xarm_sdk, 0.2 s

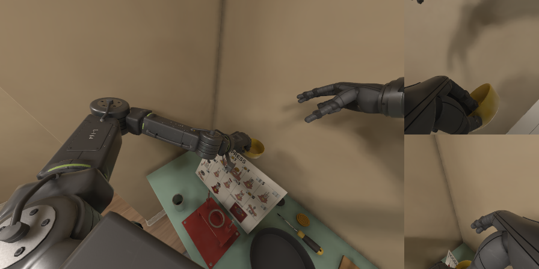R 490 -74 618, -7 74 -67, 100 8 -3, 81, tips 13 -11 103, 20 89 104, 5 90 105, -8 33 56, -18 32 50. L 504 25 386, 36 -26 -90, -74 52 -44, 0, tips 12 -32 104, 19 -43 105, 5 -44 105, -8 -35 47, -18 -35 43. Base. Camera 132 40 800, 65 29 -70, 41 -91 0
right.set_servo_cartesian([490.0, -74.3, 617.5, -177.8, -47.9, 92.9])
right.set_gripper_position(850)
right.move_thumb(12.6, -10.6, 103.2)
right.move_index(19.9, 88.9, 104.3)
right.move_middle(5.2, 89.6, 105.3)
right.move_ring(-8.5, 33.3, 55.6)
right.move_little(-17.7, 32.5, 50.1)
left.set_servo_cartesian([503.6, 25.1, 386.4, -153.9, -0.2, -125.1])
left.set_gripper_position(0)
left.move_thumb(12.4, -32.0, 103.9)
left.move_index(19.5, -43.3, 105.3)
left.move_middle(4.5, -44.1, 105.3)
left.move_ring(-8.2, -35.3, 46.9)
left.move_little(-18.3, -34.8, 42.7)
base.move(0.0, 0.0, 0.0)

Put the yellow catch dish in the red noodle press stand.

right.set_servo_cartesian([488.2, -77.7, 618.0, -177.9, -48.1, 92.9])
right.move_thumb(12.5, -10.3, 103.3)
right.move_middle(4.8, 89.6, 105.3)
right.move_ring(-8.6, 34.2, 55.3)
right.move_little(-17.8, 32.3, 50.6)
left.set_servo_cartesian([502.1, 22.2, 387.4, -153.9, 0.0, -125.1])
left.move_thumb(14.0, -42.7, 100.0)
left.move_index(17.8, -36.6, 102.6)
left.move_middle(4.4, -39.6, 102.8)
left.move_ring(-9.0, -36.1, 46.9)
left.move_little(-18.0, -34.9, 42.6)
base.move(3.2, 11.2, 0.7)
